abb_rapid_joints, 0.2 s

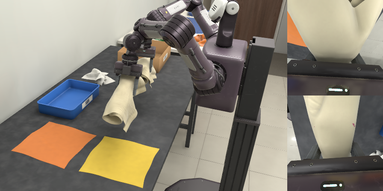R joints 139 17 -116 104 -70 42 71, 438 -48 222, 0 -1 -100, 98 21 0, 64. L joints 158 35 -138 118 -84 38 65, 406 274 244, 0 26 -97, -99 -13 -3, 67. Torso joints 635. Base. Camera -34 1410 845, 27 -85 -45, -94 -33 6
T_ROB_R: MoveAbsJ [138.6,17.5,-116.4,103.9,-69.6,41.8,71.3], vmax, fine, tool0;
T_ROB_R: g_MoveTo 64.3;
T_ROB_L: MoveAbsJ [158.0,35.2,-138.2,117.6,-84.1,37.9,64.6], vmax, fine, tool0;
T_ROB_L: g_MoveTo 66.6;
Set_torso [635.1];
Set_base [0.0,0.0,0.0];

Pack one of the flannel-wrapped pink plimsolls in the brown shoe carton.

T_ROB_R: MoveAbsJ [138.7,17.4,-116.3,103.9,-69.6,41.9,71.3], vmax, fine, tool0;
T_ROB_R: g_MoveTo 54.8;
T_ROB_L: MoveAbsJ [158.0,35.1,-138.2,117.6,-84.2,37.9,64.6], vmax, fine, tool0;
T_ROB_L: g_MoveTo 57.1;
Set_base [3.0,-6.1,-0.1];
